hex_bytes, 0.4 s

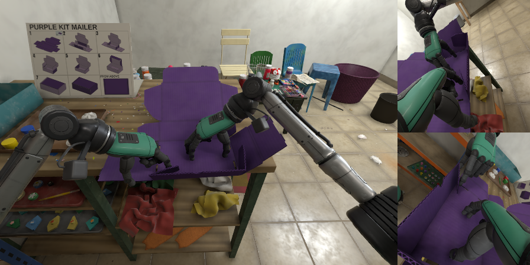R 31 389 373, -2 100 0, -100 -2 -6, 80, tips 15 -1 124, 24 94 125, 6 95 125, -10 40 66, -21 39 59. L -117 370 285, 8 100 3, -91 8 -41, 52, tips 15 -2 124, 15 -93 125, 6 -44 74, -10 -40 66, -21 -39 60. Base. Head -2 26. Camera 1206, 0 64 77, 100 -1 0

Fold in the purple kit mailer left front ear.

8008008008008008002E080080080080080080080080080080080080080080080081C80080A800800800759800800800800800800800800800800800800800800800800800800800800
